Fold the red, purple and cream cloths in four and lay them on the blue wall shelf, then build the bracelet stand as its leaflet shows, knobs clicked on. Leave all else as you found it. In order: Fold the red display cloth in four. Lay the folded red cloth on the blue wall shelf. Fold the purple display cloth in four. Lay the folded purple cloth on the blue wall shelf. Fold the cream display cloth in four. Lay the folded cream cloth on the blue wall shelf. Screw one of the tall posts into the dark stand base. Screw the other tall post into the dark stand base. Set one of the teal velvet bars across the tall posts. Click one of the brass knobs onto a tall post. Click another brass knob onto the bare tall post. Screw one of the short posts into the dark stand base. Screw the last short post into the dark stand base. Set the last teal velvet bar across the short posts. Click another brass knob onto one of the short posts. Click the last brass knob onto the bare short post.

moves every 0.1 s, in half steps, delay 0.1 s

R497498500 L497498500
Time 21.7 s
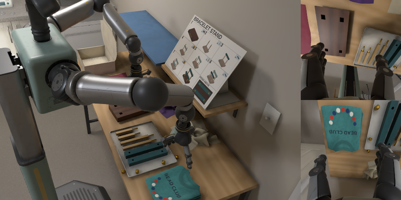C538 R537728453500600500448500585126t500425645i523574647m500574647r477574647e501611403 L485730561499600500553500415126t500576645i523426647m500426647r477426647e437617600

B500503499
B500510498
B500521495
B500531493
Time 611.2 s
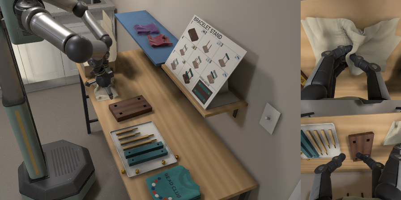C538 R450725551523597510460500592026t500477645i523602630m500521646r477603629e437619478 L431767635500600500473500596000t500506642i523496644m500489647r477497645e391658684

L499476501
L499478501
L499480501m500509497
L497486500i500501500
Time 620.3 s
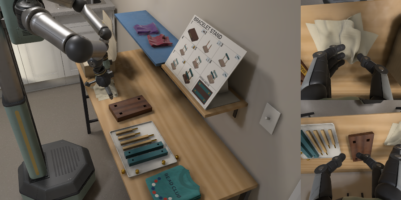C538 R450725551523597510460500592026t500477645i523602630m500521646r477603629e437619478 L430757641500600500473500596030t500525645i523477647m500477646r477477647e389653693

L489472500503522503500
L483474501506526503500
L477474501506526503500e513476501
L472476501503528503500e516468504
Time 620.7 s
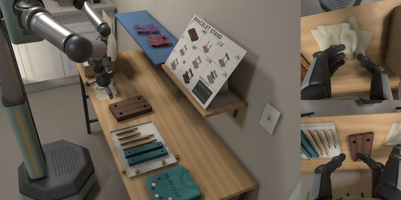C538 R450725551523597510460500592026t500477645i523602630m500521646r477603629e437619478 L428751641499600502486498599030t500525645i523477647m500477646r477477647e390649694

L466478501503528503500e516464504
L468484502503522503500e510476501
L473488502503518503500e506486500
L482494502501512501500e506488500
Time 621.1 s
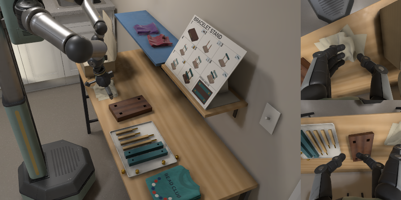C538 R450725551523597510460500592026t500477645i523602630m500521646r477603629e437619478 L422746641498600505505495600030t500525645i523477647m500477646r477477647e392642695

L487496502501506501500e508486497
hold
hold
hold
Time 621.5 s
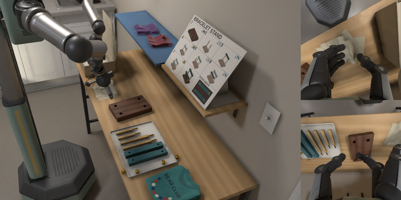C538 R450725551523597510460500592026t500477645i523602630m500521646r477603629e437619478 L419745641497600506511494599030t500525645i523477647m500477646r477477647e393640695

R496500504500498500500t500496500m500504500 L496500502500502500500t500497500i500504500m500502500r500503500
R493502510500494500500t500492500m500507500 L496500502500506500500t500495500i500505500m500504500r500505500
R492504517500486500500t500490500m500510500 L492502503503510500500i500505500r500505500
R492508526497480500500t500488500m500511500 L489504503503514500500t500496500m500504500r500504500
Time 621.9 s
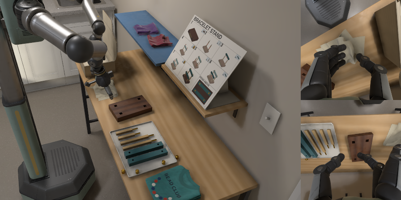C538 R450726553523597511457500590035t500473645i523602630m500526646r477603629e437619479 L419746642497600507514494599025t500522645i523481647m500479646r477480647e393640695

R490512537497474500500t500489500m500511500 L486506503504518501500m500501500r500501499
R487514546499468501500 L485508505503522503500t500494498i500504499m500502500r500503499
R486516547499464501500 L485508505503524503500t500499500i500501500r500501500
R487516546497464503500e531508546 L485508505506524503500t500496499i500502499r500502500
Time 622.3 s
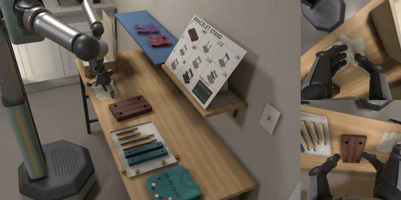C538 R448729561519597514439500579057t500462645i523602630m500537646r477603629e442621485 L416747642497599510528492596018t500517644i523484646m500482646r477483646e394640694

R486518547497464503500e534504551 L484508502506524503500t500502501i500499501r500499501
R487518546499466501500 L486508503504522501500
R486518544499466501500 L486510503504522501500t500502501
R487518546497464503500 L486510503506524503500
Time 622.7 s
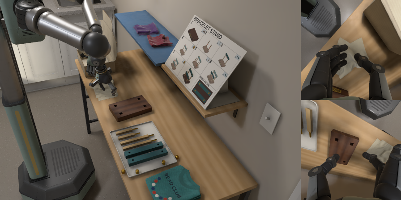C538 R445734571513598517420500560059t500461645i523602630m500538646r477603629e449622495 L413749643497599514545489589018t500518645i523483647m500483646r477483647e395641692

R489518547497464503500 L487508502506524503500i500500499
R489520547499466501500 L489508503506524503500
R487520546500468500500 L489510503503520503500
R487520548503470500500e516512550 L489510500502516504500
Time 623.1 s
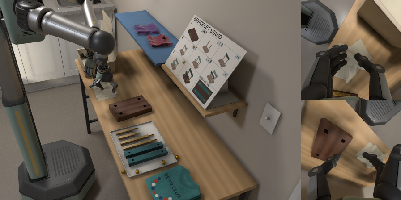C538 R443738581507598519407500537059t500461645i523602630m500538646r477603629e453625505 L411752644498598518560487579018t500519645i523483646m500483646r477483647e397641689

R487520551503470500500 L487508502502516504500
R487520554503470500500 L487508502503516503500
R487520554503470500500 L490508502503514503500
R489520553503470500500 L490508502503514503500
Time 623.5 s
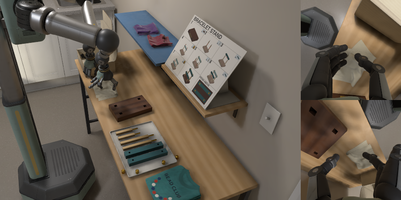C538 R440743593502598522401499515059t500461645i523602630m500538646r477603629e456628516 L409754644498598520570487571018t500519645i523483646m500483646r477483647e397642688

R489520553504472501500 L490508502502516504500
R487522551504472501500 L489508500502516504500
R489522547503470500500e504512554 L492508500503516503500
R490522546503470500500e503510552 L492510500503516503500e508500486
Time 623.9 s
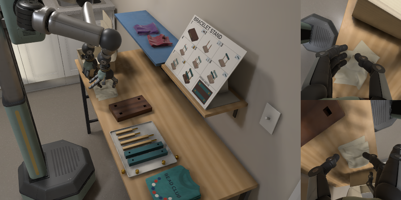C538 R438748604497597524400498493059t500461645i523602630m500538646r477603629e458632527 L408756644497598522578488562018t500519645i523483646m500483646r477483647e398643686

R490526540503470500500e500514547 L492512500502514504500
R490528534503472500500e497516544 L496512499502514504500
R491530527503474500500 L497514500503514503500
R492534523503478500500 L497516500503512503500
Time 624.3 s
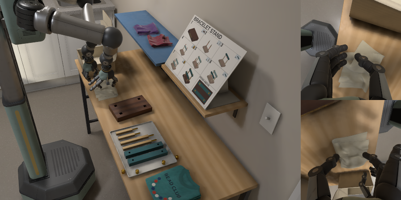C538 R436754612491596525404499471059t500461645i523602630m500538646r477603629e458635537 L407759644497597524584490553018t500519645i523483646m500483646r477483647e399644683

R492540517503486500500 L496522499
R492542514 L497526500500502500500
R495540509 L497528500
R496534507 L497524500
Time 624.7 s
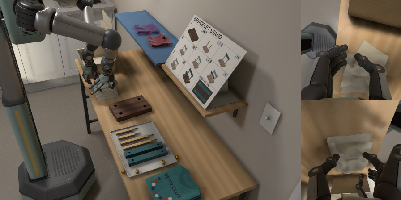C538 R435763616489596525407499463059t500461645i523602630m500538646r477603629e456641543 L407764644497597525587490549018t500519645i523483646m500483646r477483647e399646681

R499524504 L499516501
R496514502 L499508499
hold
L499500499
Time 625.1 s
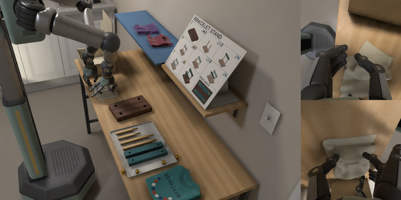C538 R434768617489596525407499463059t500461645i523602630m500538646r477603629e454645545 L407767644497597525587490549018t500519645i523483646m500483646r477483647e398649680

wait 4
R500500500
hold
R499498499 L499498499
hold
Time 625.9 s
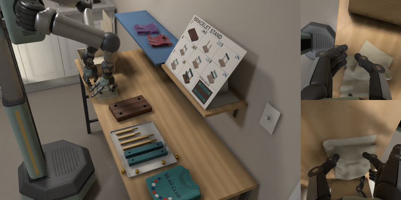C538 R434768617489596525407499463059t500461645i523602630m500538646r477603629e454645546 L407768644497597525587490549018t500519645i523483646m500483646r477483647e398649680

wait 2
R497502500
R499504501499500501500 L499500501
R499508501499498504500 L500502500
R500510503499498504500 L501504501
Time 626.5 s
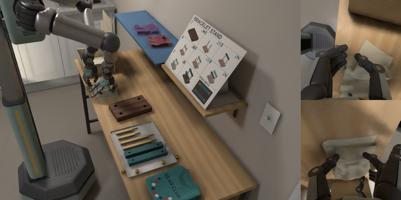C538 R434769617488596525407498463059t500461645i523602630m500538646r477603629e454645546 L407768644497597525587490549018t500519645i523483646m500483646r477483647e398649680

R500510500497498503500
R500506500 L499502501
hold
hold
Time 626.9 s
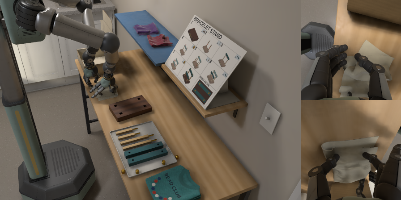C538 R435771617486596524408495462059t500461645i523602630m500538646r477603629e453646548 L407768644497597525587490549018t500519645i523483646m500483646r477483647e398649679

L499498499
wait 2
R499500501 L499500501
R499502501 L499502501
R497504500 L497504500
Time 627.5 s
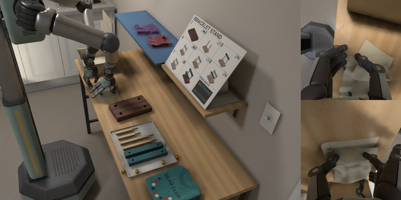C538 R435771617486596524408496462059t500461645i523602630m500538646r477603629e453647548 L407769644497597525587490549018t500519645i523483646m500483646r477483647e398650679

R497504500 L499504499
R499504499 L499504499
R499502499
L497500500
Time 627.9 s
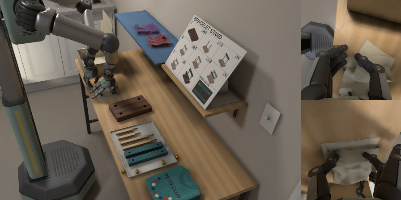C538 R435772617486596524408496462059t500461645i523602630m500538646r477603629e453647548 L407770644497597525587490549018t500519645i523483646m500483646r477483647e398650679

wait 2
R497502500 L497500500
hold
L499502501
R499504499500500503500
hold
Rt500499501 L500502500
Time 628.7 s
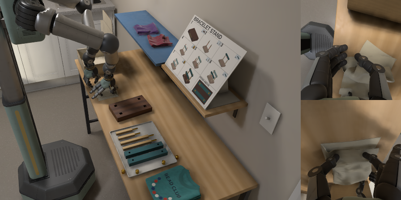C538 R435772617486596524408496462059t500461645i523602630m500538646r477603629e453648548 L407770644497597525587490549018t500519645i523483646m500483646r477484646e398650679

hold
hold
R497504497 L497502503
R498504496 L496500504e493510504
R500504494t500499500 L496500510r500498501e489512512
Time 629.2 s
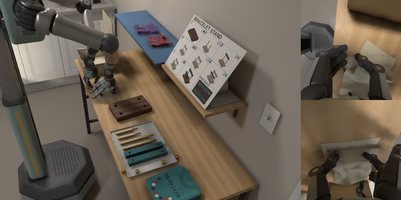C538 R435772617486596524408496462060t500461645i523602630m500538646r477603629e453648548 L407770644497597524587490549018t500519645i523483646m500483646r477484646e398651679

R501504490 L495502511e486512515
R502504486t500498500 L493500519
R502504483 L494500521r500497501
R504504481 L495500523
